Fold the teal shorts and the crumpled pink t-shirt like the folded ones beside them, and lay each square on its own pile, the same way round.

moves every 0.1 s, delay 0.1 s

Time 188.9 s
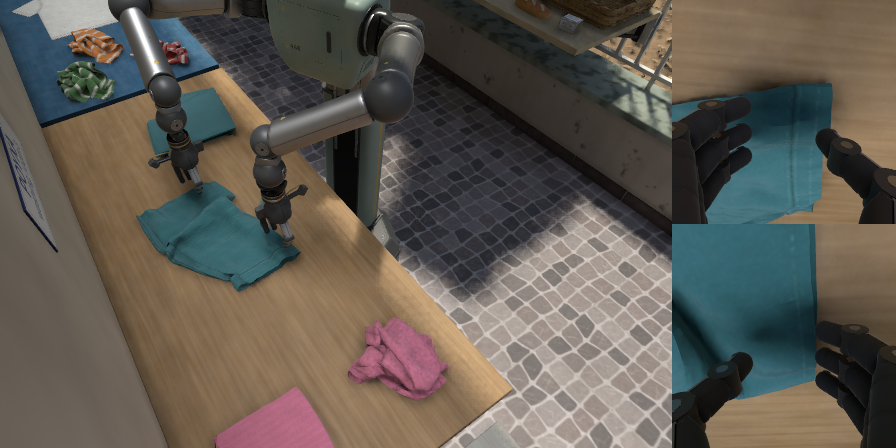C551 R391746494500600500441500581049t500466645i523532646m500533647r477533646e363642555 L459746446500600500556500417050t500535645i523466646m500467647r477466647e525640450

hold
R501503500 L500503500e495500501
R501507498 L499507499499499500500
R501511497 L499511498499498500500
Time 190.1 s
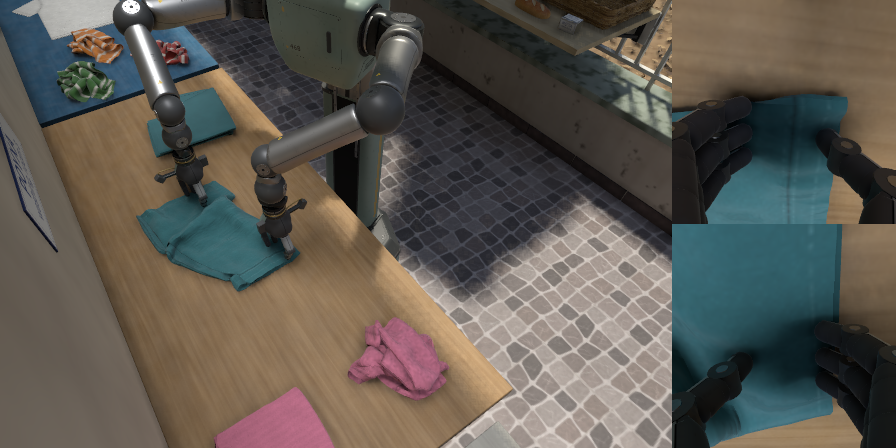C551 R392759493500600500441500581049t500466645i523532646m500533646r477533646e365650551 L459759444500600500559500419050t500535645i523466646m500467647r477467646e521647449

R500505501i500501501
R500505501
Ri500502501r500500501
Rt500502500i500499501m500499501r500499501 Lt500498500i500502500m500501500r500501501
Rt500505500i500495500m500495500r500495500 Lt500495500i500505500m500505500r500504500
Rt500509500i500492500m500492500r500492500 Lt500491500i500508500m500508500r500508500
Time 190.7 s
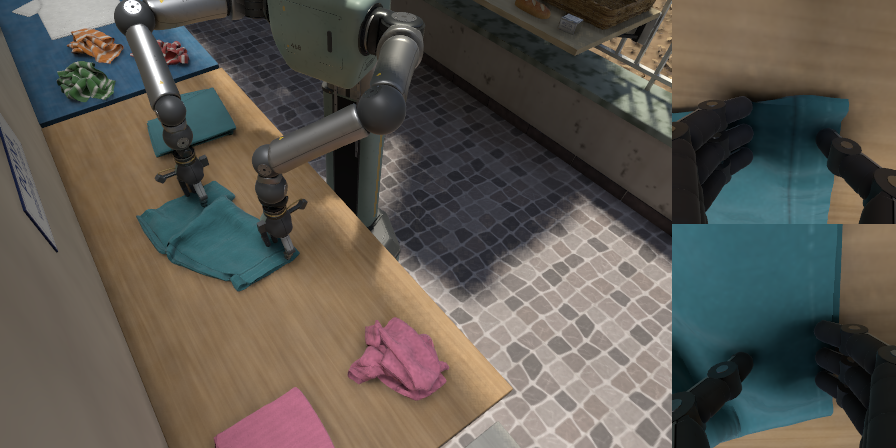C551 R392759493499600500441500581049t500466645i523532647m500533646r477532647e365650551 L459759444500600500559500419049t500535645i523467646m500468646r477468646e521648449

Rt500512500i500489500m500489500r500489500 Lt500489500i500511500m500511500r500511500
Rt500512500i500488500m500489500r500488500 Lt500488500i500512500m500511500r500511500
Rt500512500i500488500m500489501r500488500 Lt500488500i500512500m500511500r500511500
Rt500512500i500489500m500489501r500489500 Lt500488500i500511500m500511501r500511501
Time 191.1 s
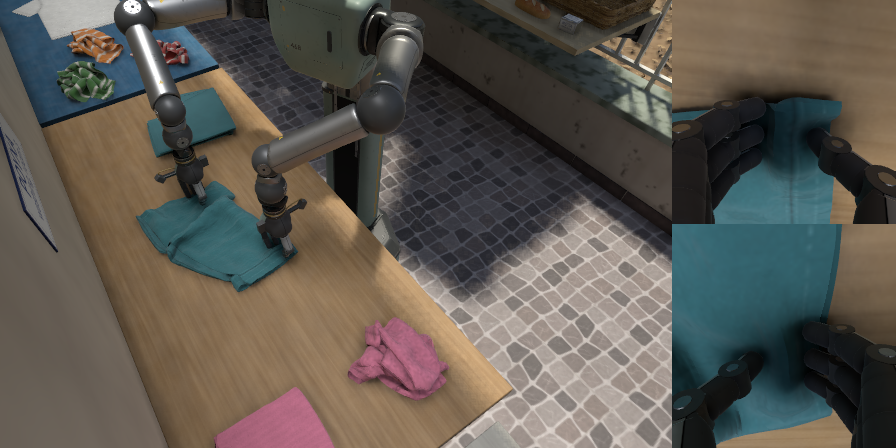C551 R392759493500600500441500581029t500475645i523522647m500522646r477522647e365650551 L458759444500600500558500419030t500526645i523479647m500478646r477477646e521648449

Rt500508498i500497499m500498500r500496499 Lt500495500i500505500m500504501r500509501
Rt500520491i500490496m500491497r500490496 Lt500502500i500504500m500505500r500505500
Rt500530484i500484494m500485494r500483493 Lt500498499i500502499m500502499r500501499
Rt500530483i500483494m500484494r500483493 Lt500485494i500508497m500508497r500506497
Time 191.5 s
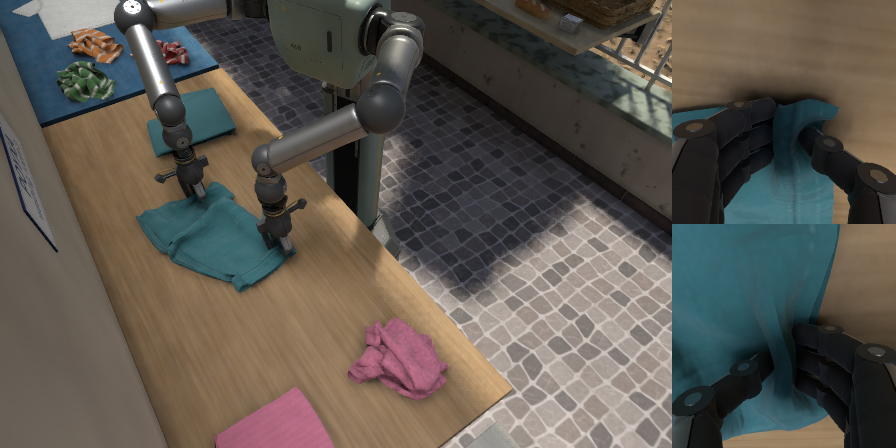C551 R392759493500600500441500581012t500486643i523514645m500516645r477513645e365650551 L458759444500600500558500419020t500522645i523485647m500484647r477484647e521648449

Rt500526485 L503505499t500473488i500513494m500513495r500512495
Rt500523486r500487495 Lt500467483i500517493m500517494r500517494
Rt500520489i500492497m500487496r500490497 Lt500475486m500515494r500513495
Rt500518490r500492497 Lt500479488m500516494r500511496
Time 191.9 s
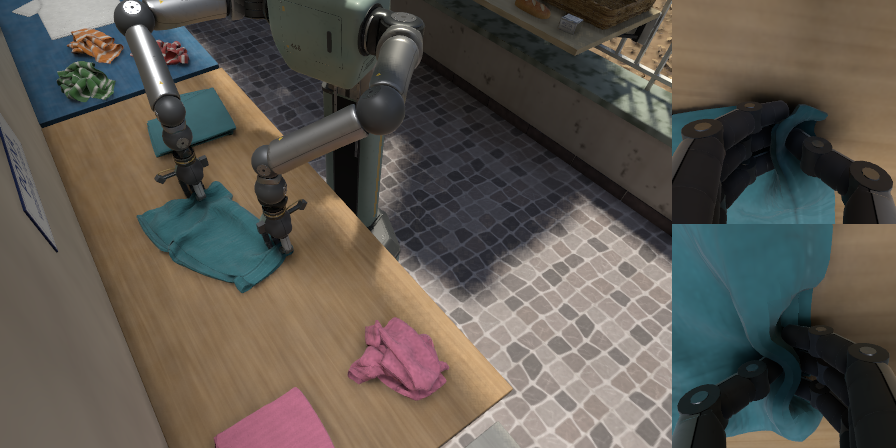C551 R392759493500600500441500581004t500492641i523508643m500514644r477508644e365651551 L458759444500600500559500419005t500509641i523496643m500486645r477491644e521648449

Rt500517491i500493498m500488497 Lt500481490i500506498m500515495r500509497
Rt500516492i500494498m500489497r500493497 Lt500483491i500504498m500514495r500508497
Rt500515492m500490497 Lt500484492i500503499m500514496r500507497
Rt500514493i500495498m500490498r500494498 Lt500485493m500513496
Rt500513494m500491498 Lt500487494i500502500m500512497r500506498
Ri500496499r500495498
Rt500512495m500492498 Lt500488495i500502499m500511497r500505498
Rt500511495 Lt500489495i500501499r500505498
Rt500510495i500497499r500496498 Lt500490496m500510497r500504498
Rt500509496m500493499r500496499 Lt500491497r500504499
Rr500497499 Lt500492497i500500501m500509498r500503499
Rt500508497i500498500m500494499
Rt500507497 Lt500493497
Rr500497499 Lt500494498m500508498r500503499
Rt500506498i500499500m500495499r500498499 Lt500495500i500493502m500510498r500498502
Rt500505499r500498500 Lt500486495m500517492
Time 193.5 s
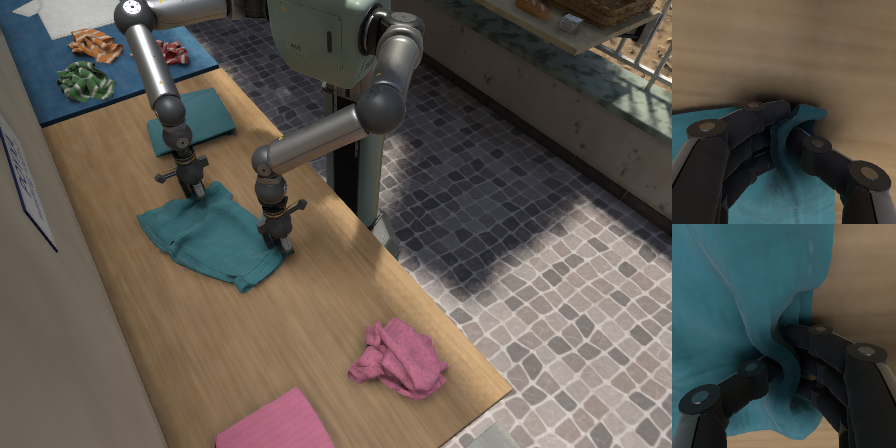C551 R392759493500600500441500581005t500491642i523508645m500514645r477509645e365650551 L458759444500600500559500419006t500510642i523495644m500486646r477490645e521648449

hold
Rt500504499m500496500r500498500 L502505501500500500500
Rt500503499i500500501r500499500
Rt500502500i500501501m500497500
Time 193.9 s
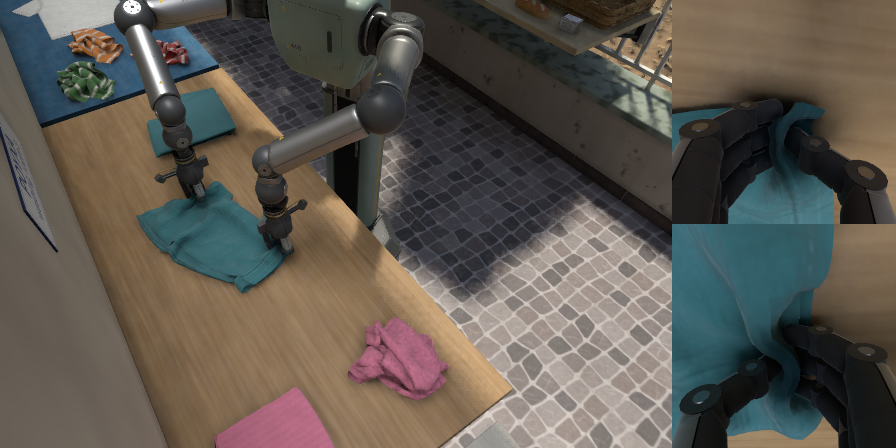C551 R392759493500600500441500581006t500490643i523508645m500514646r477509646e365650551 L459759444499600499559500419005t500508643i523490646m500485646r477489646e522648449

Rt500501500r500500501
Rt500499500m500498500
Rt500499500i500502501
Rt500499501r500501500
Rt500499501m500499501
Rt500499501
hold
Rt500499501
Rt500515493i500503501m500483492r500501500
hold
Rm500484492
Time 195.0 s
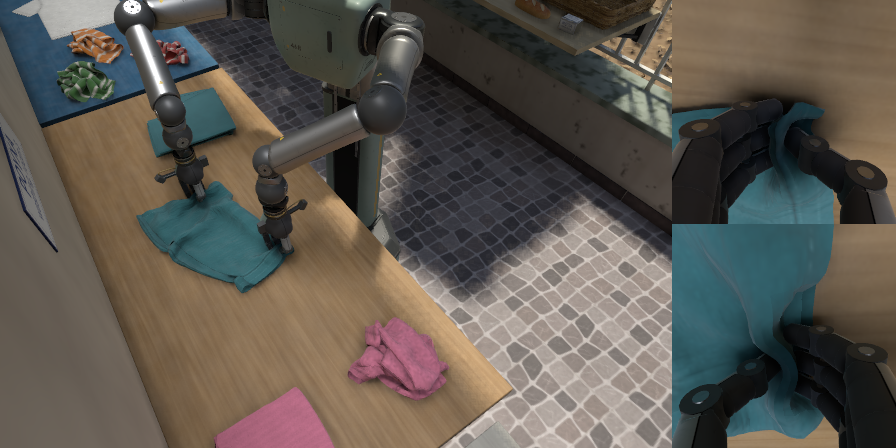C551 R392759492500600500441500581004t500490643i523509645m500512645r477510646e365650551 L459759444499600499559500419005t500508643i523490646m500485646r477489646e522648449

Rm500484492r500501501
hold
Rm500483492
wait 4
R500499502 L502500502
R500494503e499494502 L502494502
R500488503e499491503 L502488501
R501483503e499490503 L503483501e501488501
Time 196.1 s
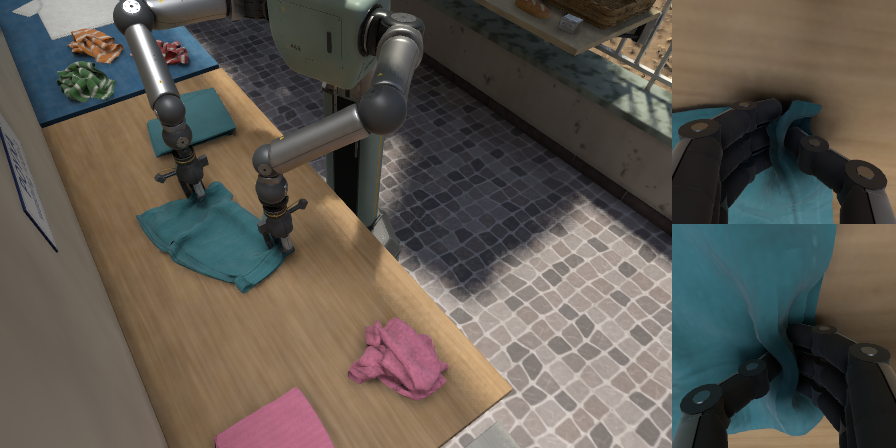C551 R392758493500600500441500581003t500491643i523512646m500512645r477511647e365649551 L459758444500600500559500419005t500508643i523489646m500485646r477488647e522647449

R503479503e499489503 L504480502
R503480504e500489502 L504479502
R503480505500501500500 L506480501
R504478505 L507478501
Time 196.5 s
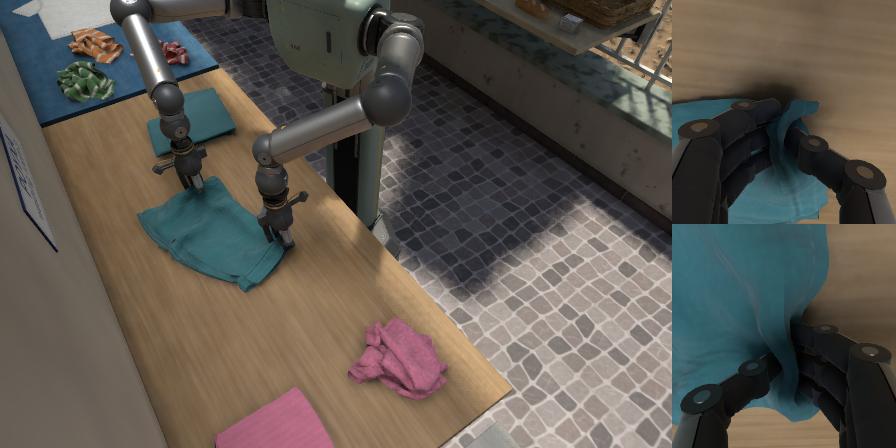C551 R392750494500600500441500581003t500491643i523512646m500512645r477512647e364644554 L460750444500600500558500419005t500508643i523489646m500485646r477487647e524642449

R507477506 L509478503500501500500
R508477508 L511477504
R509478509500501500500 L513478505500501500500
R510479510 L514479506
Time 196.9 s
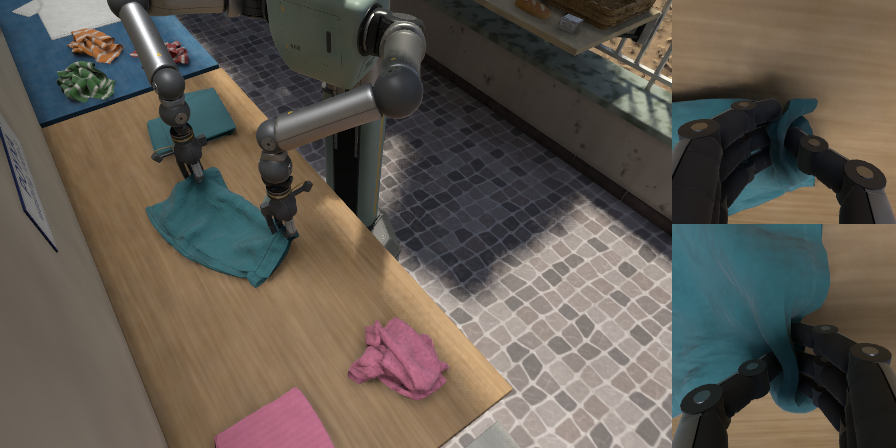C551 R395741496500600500442500581003t500491643i523512647m500512645r477512647e363639557 L463741445500600500558500418005t500508643i523489646m500485646r477487648e530636450

R511481510501501500500 L513481506500501500500
R511482510501501500500 L514482506
R511484509500501500500e503485503 L514484506
R510486510e505480503 L513486506500501499500
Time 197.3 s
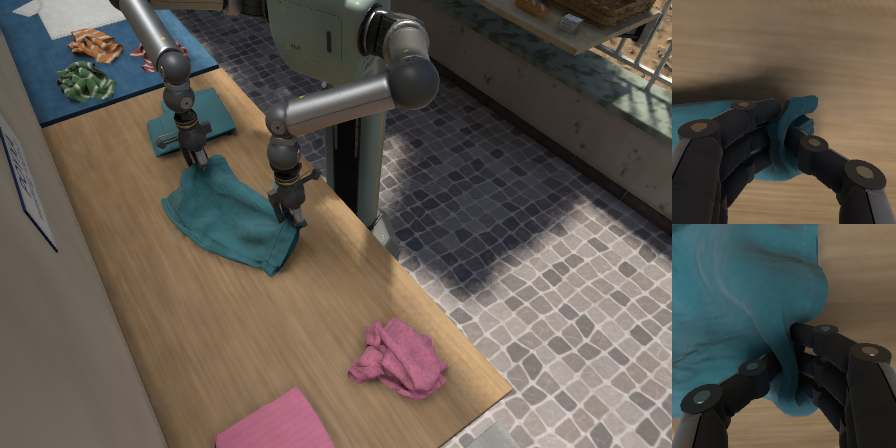C551 R399733500500600500443500582003t500491643i523512647m500512645r477512647e363635559 L469733447500600500557500418005t500508643i523489646m500485646r477486648e537632450

R509488509e504486502 L512489506
R507491507e501493502 L509491505
R504495504 L505495503
L502498501
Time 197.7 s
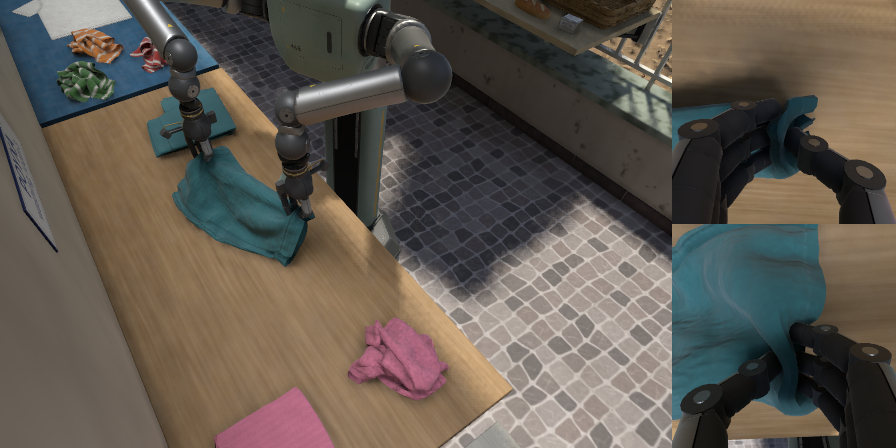C551 R403727504500600500444500583003t500491643i523512647m500512645r477512647e364629561 L474727450500600500556499417005t500508643i523488646m500485646r477486648e542629451

hold
hold
hold
hold
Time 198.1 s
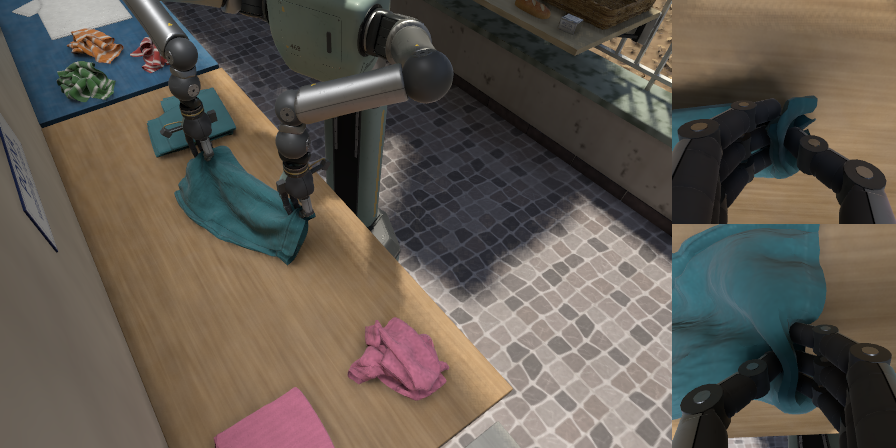C551 R403727504500600500444500583003t500491643i523512647m500512645r477512647e364629561 L474727449500600500556500417005t500508643i523488646m500485646r477486648e542629451

hold
R497502500 L498502498
R493505498 L495505495
R490508497 L492508493
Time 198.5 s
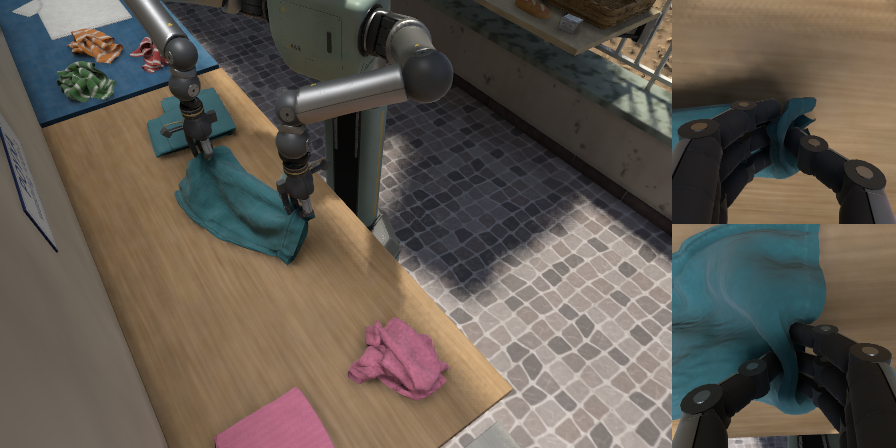C551 R402728504500600500444500583003t500491643i523512647m500512645r477512647e364629561 L474728449500600500556500417005t500508643i523488646m500485646r477486648e542629451

R488510496 L491509493e487503499
R487511496 L490511492e486504499
R486512496 L489512492e485508498
R486515494 L488515492m500517492e483510498
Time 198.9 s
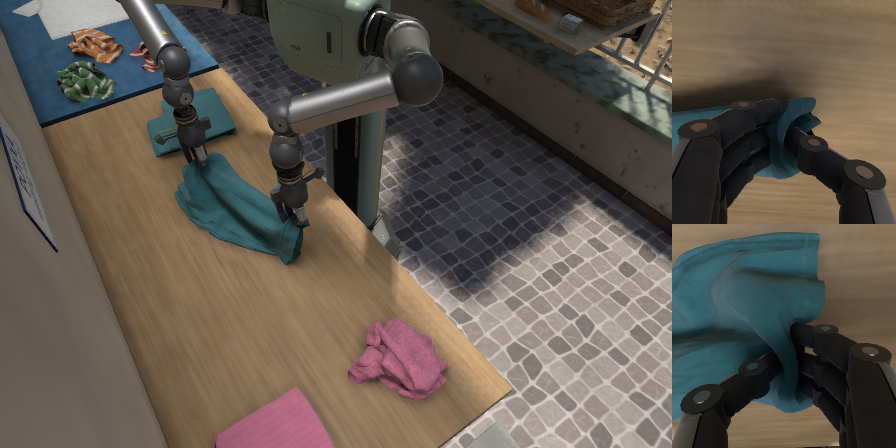C551 R397732501500600500444500583003t500491643i523512647m500512645r477512647e363632561 L470732445501600500556500417005t500508643i523488646m500485646r477486648e537631451

R486516492 L487516491
R486518492 L487518491
R487518493 L487518491
R488518493 L489519492
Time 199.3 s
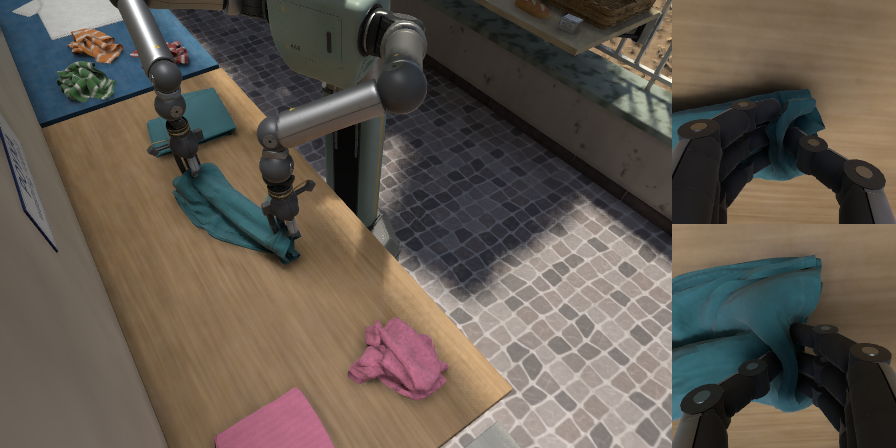C551 R391739498500600500444500583003t500491643i523512647m500512645r477512647e363636559 L464739441501600500556500417005t500507643i523488647m500484646r477485648e530635450

R489519494 L490518493
R490519495 L491518494
R492518496 L493518495
R494517497 L495517496
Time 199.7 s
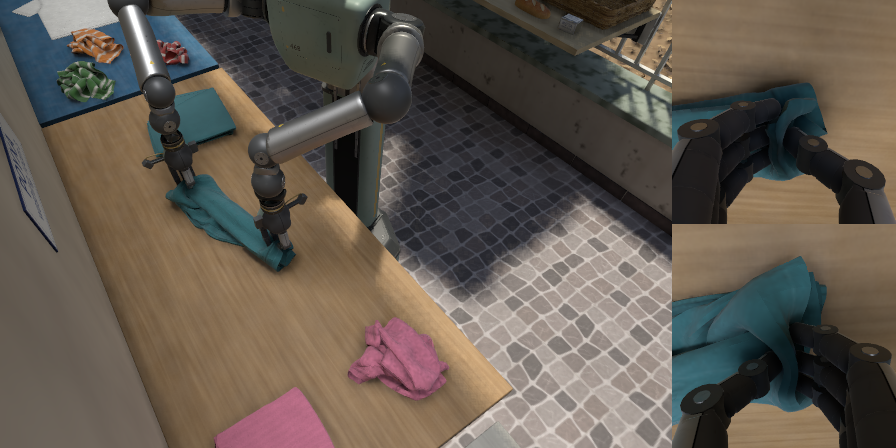C551 R386748494500600500444500583003t500491643i523512647m500512645r477512647e363641556 L459748438501600500556500417005t500507643i523488647m500484646r477485648e523641450

R495515498 L496516497
R496513499 L497513498
R497511499 L498510499
R498507501 L500506499
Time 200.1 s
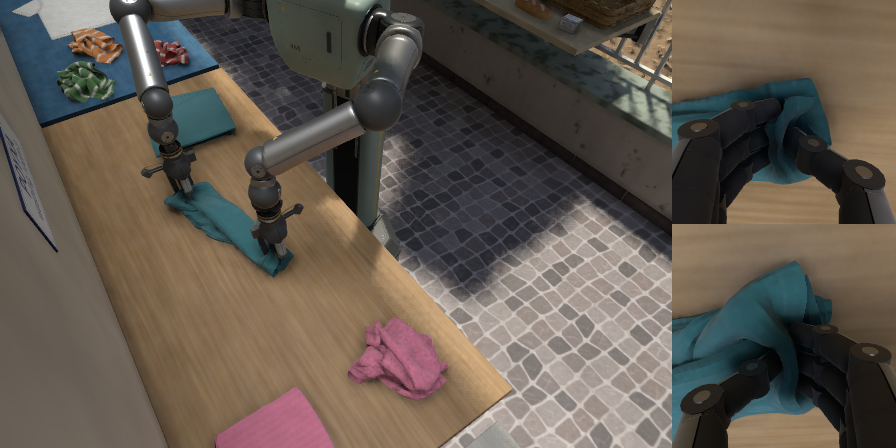C551 R384754492500600500443500583003t500491643i523512647m500512645r477512647e364645554 L456755436500600500556500417005t500507643i523488647m500484646r477485648e519646450

hold
R499503502
hold
hold
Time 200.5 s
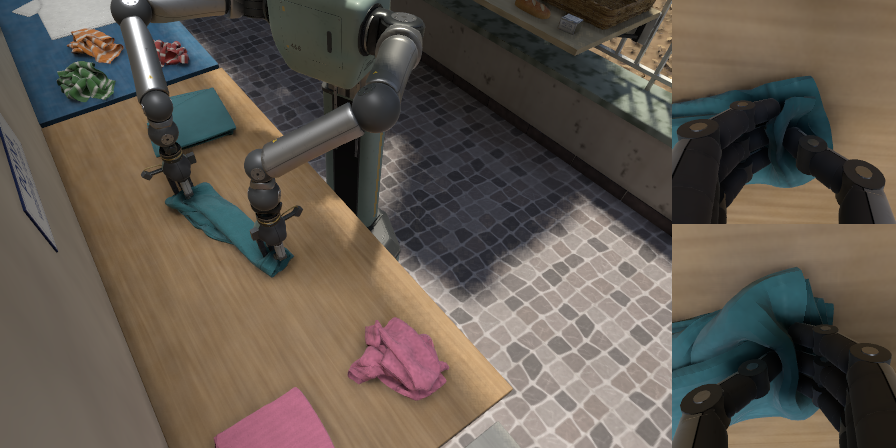C551 R384756492500600500443501582003t500491643i523512647m500512645r477512647e364646554 L456756436500600500556500417005t500507643i523488647m500484646r477485648e519647450

hold
hold
R499495502 L502495500
R499488502 L502488500e500491501
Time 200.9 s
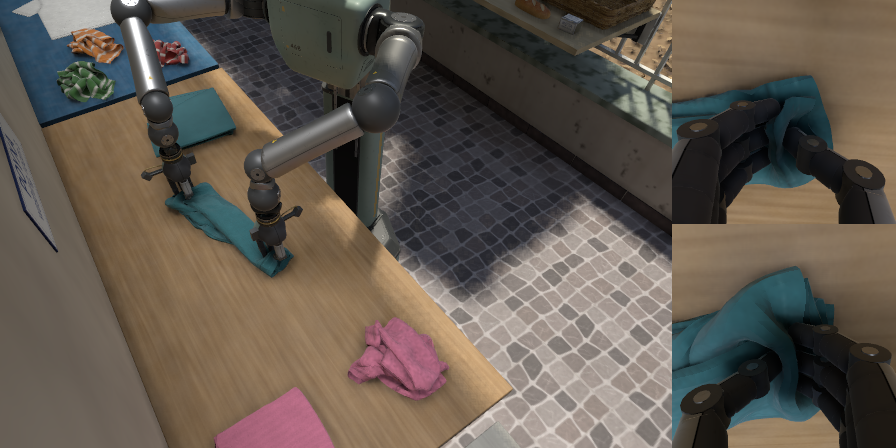C551 R384756492500600500443501582003t500491643i523512647m500512645r477512647e364646554 L456756436500600500556500417005t500507643i523488647m500484646r477485648e519647450

R499483501 L501482499e502488501
R500479502 L500478499e500487502
R501475502 L500474499
R501473502 L499472499
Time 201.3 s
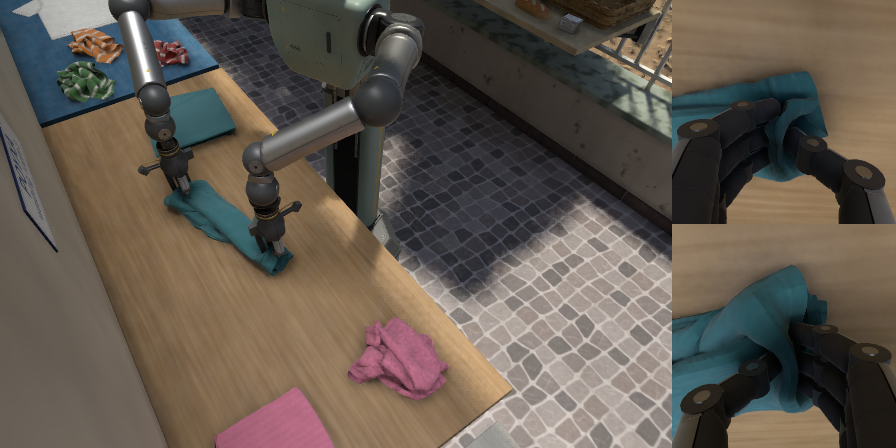C551 R383750492500600500444500583003t500491643i523512647m500512645r477512647e363642555 L456749435500600500556500417005t500507643i523488647m500484646r477485648e520642450

R501471501e502483503 L498470498
R501469500e503481503 L497468497
R500468501 L496468497
R500467501 L495468497
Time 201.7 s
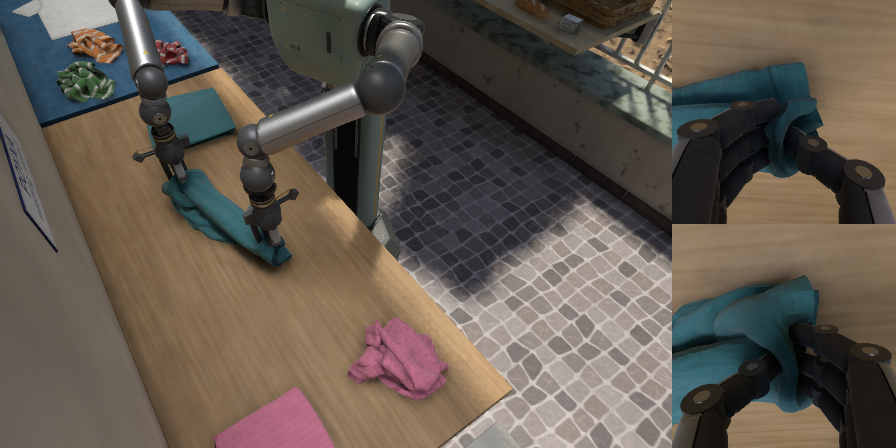C551 R383738492500600500444500583003t500491643i523512647m500512645r477512647e364635558 L454737434500600500556500417005t500507643i523488647m500484646r477485648e520635452

R499467501 L494466496
R499467501 L493467496
R498468500 L492469495
R498469500e507480502 L492470495
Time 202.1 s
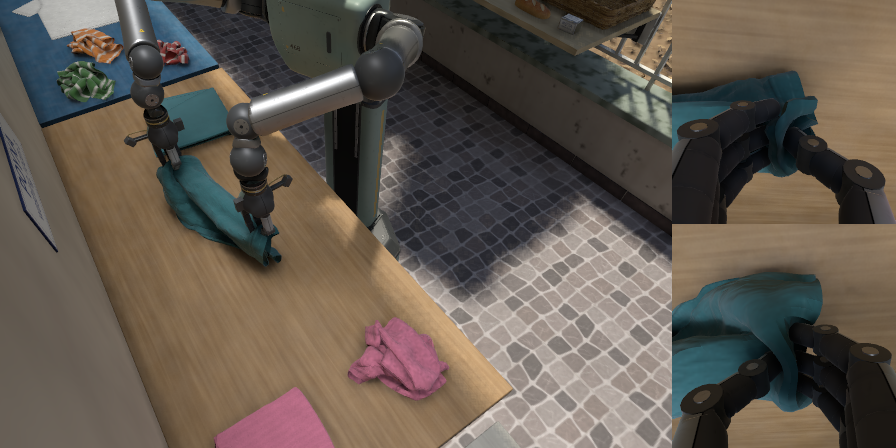C551 R383723492500600500444500583003t500491643i523512647m500511645r477512647e364628561 L451723432500600500556500417005t500507643i523488647m500484646r477485648e519628454

R498471500e510475502 L492471495e487485510
R499473501e509480502 L492473495e485483512
R499475501e506487501 L492476495e485484513
R498477500e506489500 L492478495e485487511
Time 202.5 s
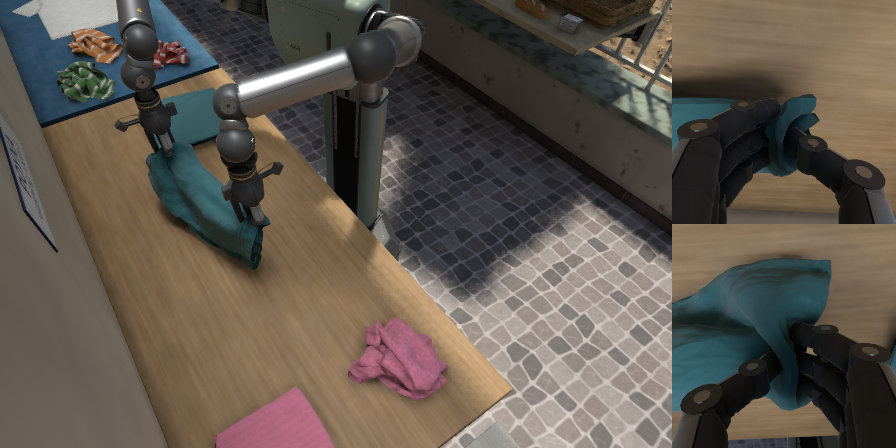C551 R382710492500600500444500583003t500491643i523512647m500511645r477512647e368618564 L447709430500600500556500417005t500507643i523488647m500484646r477485648e513619459

R498481500e507487500 L494482496
R499484500e509485500 L495485496
R501490500e507490499 L498492498
R501496501
